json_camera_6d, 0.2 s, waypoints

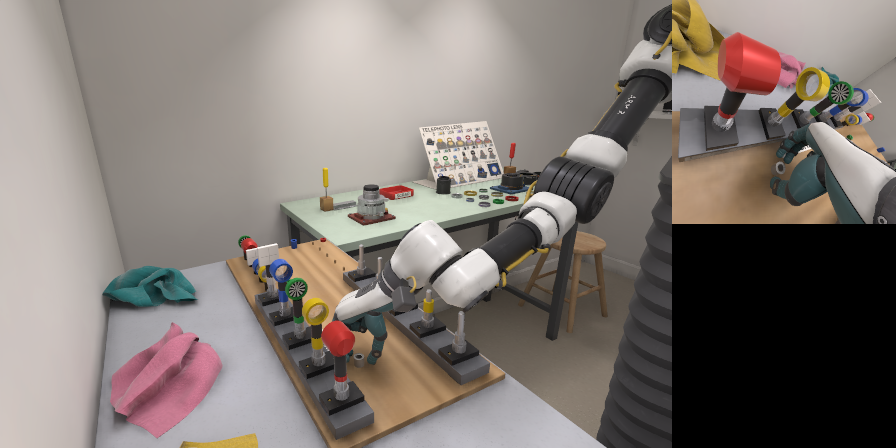R 39 220 652, 4 94 34, -95 -7 31, 27, tips 15 26 124, 24 68 125, 6 67 125, -10 40 66, -21 39 60. Base. Camera 459, -4 -94 -34
{"arm": {"position": [0.039, 0.220, 0.652], "rotation": [-0.315, 0.335, -0.888, -0.948, -0.070, 0.310], "gripper": 0.027, "thumb": [0.015, 0.026, 0.124], "index": [0.024, 0.068, 0.125], "middle": [0.006, 0.067, 0.125], "ring": [-0.010, 0.040, 0.066], "little": [-0.021, 0.039, 0.060]}, "base": [0.000, 0.000, 0.000]}

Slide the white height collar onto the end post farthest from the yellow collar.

{"arm": {"position": [0.039, 0.224, 0.653], "rotation": [-0.315, 0.333, -0.889, -0.948, -0.071, 0.309], "gripper": 0.020, "thumb": [0.015, 0.030, 0.124], "index": [0.024, 0.064, 0.125], "middle": [0.006, 0.062, 0.125], "ring": [-0.010, 0.041, 0.065], "little": [-0.021, 0.039, 0.059]}, "base": [0.000, 0.000, 0.000]}
